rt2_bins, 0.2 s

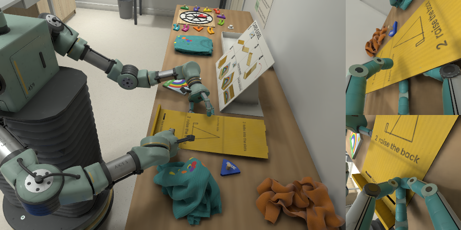R 594 -35 17, 11 77 -63, -8 -63 -77, 0, tips 0 -11 148, 5 -1 146, -7 -1 146. L 713 116 30, 42 -84 -34, -85 -23 -47, 40, tips 0 28 147, 24 -14 146, -24 -13 146. Base. Camera 654 -644 693, -8 74 -67, 98 16 7

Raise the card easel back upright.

0 128 128 126 128 128 128 255 128 128 128 129 128 128 128 128 128 126 127 130 130 109 122 183 128 128 128 128 128 128 128 128 128 128 128 128
